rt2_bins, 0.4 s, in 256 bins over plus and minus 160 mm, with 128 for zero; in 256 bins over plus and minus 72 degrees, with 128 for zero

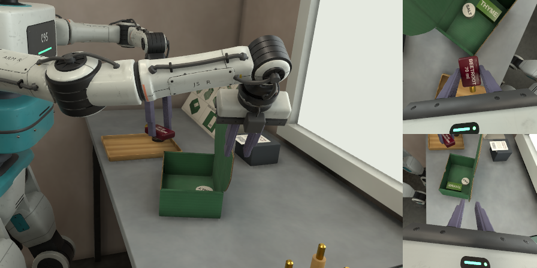R 617 -251 229, -1 56 -83, 100 4 2, 30. L 442 109 129, 11 -12 -99, -70 -72 1, 54. Base. Camera 473 -989 536, 8 93 -35, 99 -6 8

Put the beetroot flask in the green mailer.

0 128 128 128 128 128 128 195 169 60 118 128 128 72 159 128 128 128
